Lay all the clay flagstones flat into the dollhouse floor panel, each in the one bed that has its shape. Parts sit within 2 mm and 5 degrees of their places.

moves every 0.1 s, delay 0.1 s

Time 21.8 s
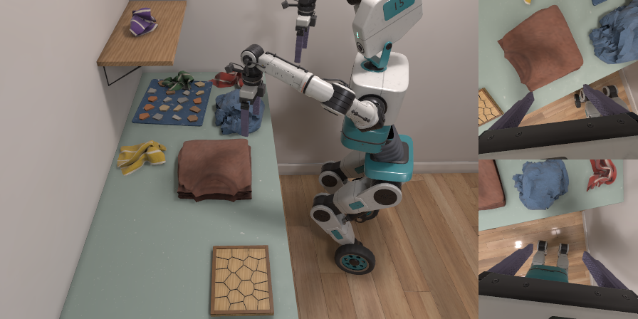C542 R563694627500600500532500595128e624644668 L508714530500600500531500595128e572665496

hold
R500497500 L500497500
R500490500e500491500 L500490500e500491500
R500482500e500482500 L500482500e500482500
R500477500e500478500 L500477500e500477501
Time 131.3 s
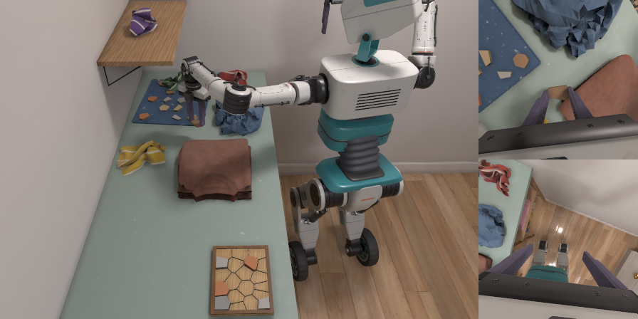C542 R606679651500600500597500523128e673628621 L453748577500600500584500445048e495678515

B495500507
B488500519
L500500498 B480499533
R499499498 B472499546
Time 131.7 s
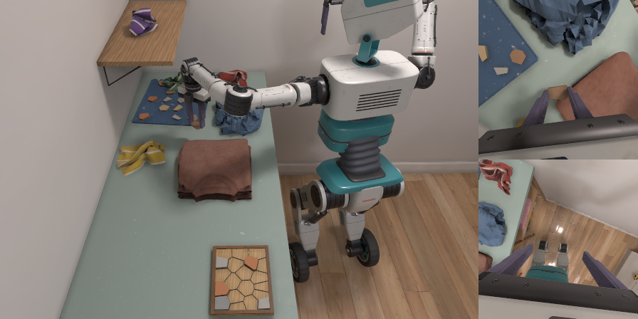C542 R604679649500600500597500525128e672628621 L453747571500600500585500447048e497678510

L500500498 B466498556
B461498564
R500500499 B457497570
B455497573
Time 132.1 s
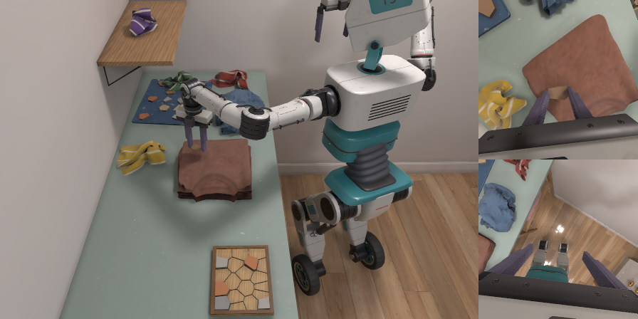C542 R593679631500600500591500540128e665628615 L457748529500600500593500462048e511678477

L501499499 B455497573
B457497571
B460497566
L500500501 B465498558
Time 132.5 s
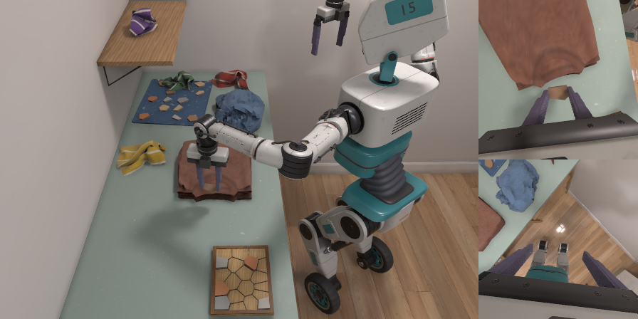C542 R585679605500600500580500560128e658628605 L475747475500600500599500484048e539678436

B471499548
L499500501 B478499537
L499500502 B486499524
R500500502 B494500510
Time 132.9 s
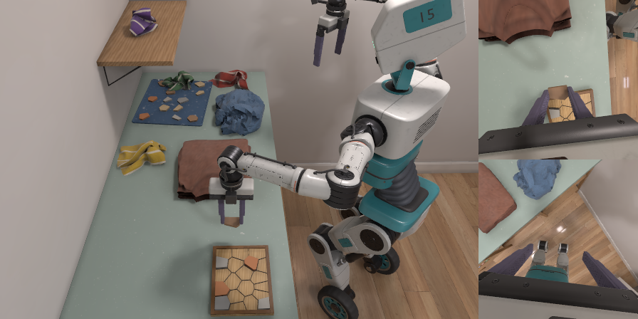C542 R582679586500600500570500571128e655628597 L493747442500600501600500499048e562678413

R500500502 L499500502499501500500
hold
hold
R501500500
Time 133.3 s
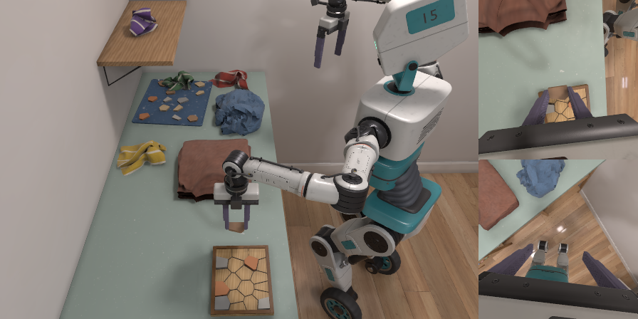C542 R582679585500600500569500572128e655628597 L495747439500600500600500499048e565678410

L500500500
hold
hold
L496503494
L490507488
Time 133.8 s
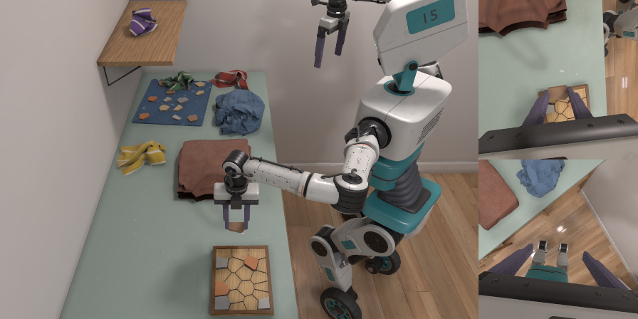C542 R582679584500600500569500572128e655628597 L495747439500600500600500500048e565678410

L485511482500499500500
L482515479
L483518480500499500500
L486520483
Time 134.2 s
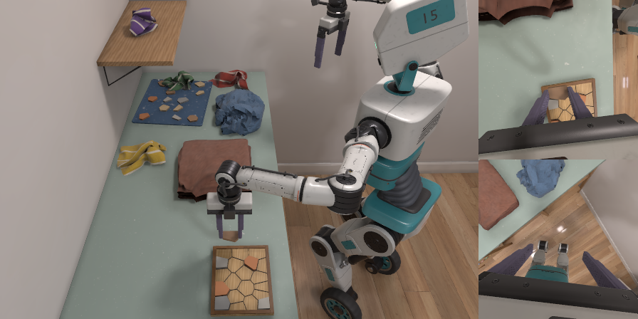C542 R582679584500600500569500572128e655628597 L489752432500600500600500500048e561680411

L491519489
L496516496
L499511499
L500507500
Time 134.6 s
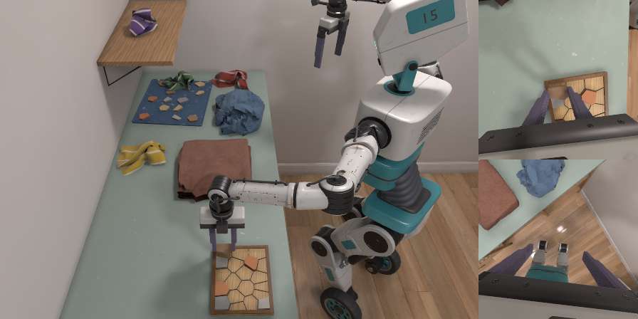C542 R582679584500600500569500572128e655628597 L485760427500600500600500501048e558682413

L500504500
L500502500
hold
hold
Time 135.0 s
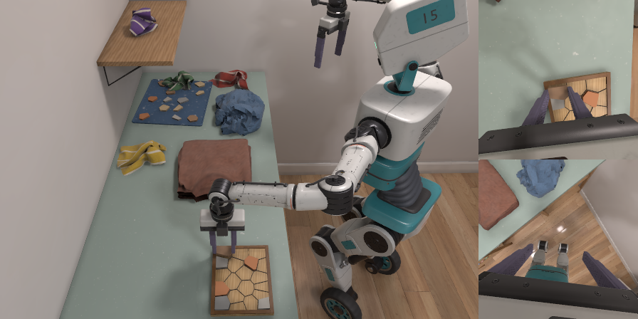C542 R582679584500600500569500572128e655628597 L485762427500600500600500501048e558682413

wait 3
L500502501
L499504501
L499505501
L500505500500499500500
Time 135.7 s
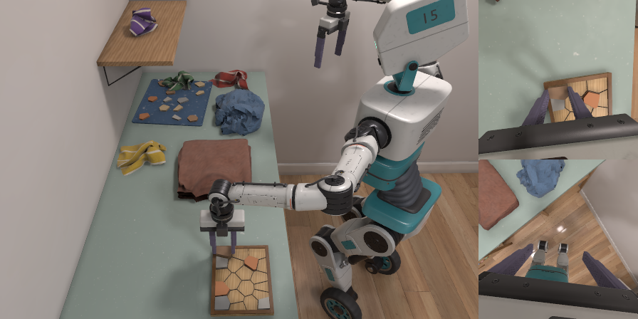C542 R582679584500600500569500572128e655628597 L485763427500600500600500501048e557682413

L500504500
L500504500
hold
L500501500
